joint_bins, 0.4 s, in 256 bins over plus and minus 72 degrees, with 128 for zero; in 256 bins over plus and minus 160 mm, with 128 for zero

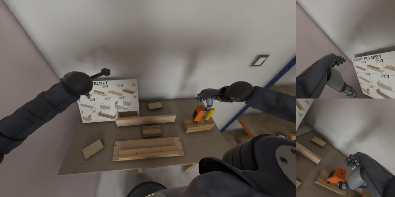R joints 92 115 -101 135 55 -57 49, 350 -461 1104, 0 -1 -100, 95 -31 1, 58, tips 15 10 124, 21 83 125, 4 83 125, -13 84 122, -27 86 109. L joints 72 23 -68 106 12 -105 77, 621 99 1212, 40 14 -91, -85 -31 -42, 96, tips 15 9 124, 21 -102 125, 4 -102 125, -12 -102 122, -27 -99 105. Torso joints 841. Base. Camera 123 -33 1553, 63 -28 -72, -41 -91 0

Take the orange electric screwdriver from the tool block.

124 125 114 124 111 140 138 154 128 128 128 128 128 128 128 128 128 128 128 128 128 128 128 128 128 128 128 128 128 128 255 128 128 128 128 128 128 128 128 128 128 128 128 128 128 128 128 128 128 128
